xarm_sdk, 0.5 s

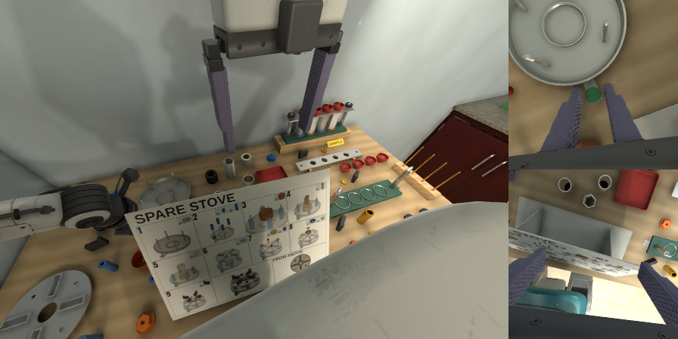R 342 -149 1198, 0 0 -100, 0 -100 0, 128. L 470 145 860, 29 -11 -95, -37 -93 0, 31. Base. Head -24 49. Camera 141 -32 1369, 60 -27 -75, -41 -91 0
right.set_servo_cartesian([341.7, -148.8, 1198.4, -179.9, 0.0, 0.0])
right.set_gripper_position(850)
left.set_servo_cartesian([469.7, 145.1, 860.5, -179.7, -18.0, -22.1])
left.set_gripper_position(206)
base.move(0.0, 0.0, 0.0)
head.move(-24.0, 48.7)

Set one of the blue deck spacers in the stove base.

right.set_servo_cartesian([341.7, -148.8, 1198.2, -179.9, 0.0, 0.0])
left.set_servo_cartesian([487.2, 143.9, 911.9, -179.7, -18.0, -22.1])
base.move(-0.1, 0.0, 0.0)
